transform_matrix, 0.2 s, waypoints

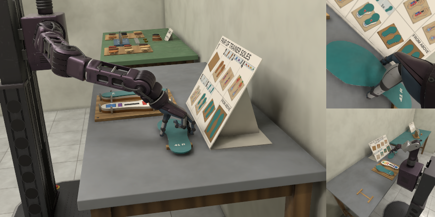R 500 -551 16, 0 0 -100, 100 0 0, 81, tips 12 -9 104, 20 85 106, 5 88 105, -8 34 55, -18 33 50. Base. Camera 342 -1641 502, 10 93 -34, 99 -13 -5
matrix: -0.002 1.000 -0.004 0.500 1.000 0.002 -0.002 -0.551 -0.002 -0.004 -1.000 0.016; gripper: 0.081; thumb: 0.012 -0.009 0.104; index: 0.020 0.085 0.106; middle: 0.005 0.088 0.105; ring: -0.008 0.034 0.055; little: -0.018 0.033 0.050
base: 0.000 0.000 0.000

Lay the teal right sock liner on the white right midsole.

gripper: 0.069; thumb: 0.012 -0.001 0.105; index: 0.020 0.082 0.106; middle: 0.005 0.083 0.105; little: -0.017 0.033 0.050
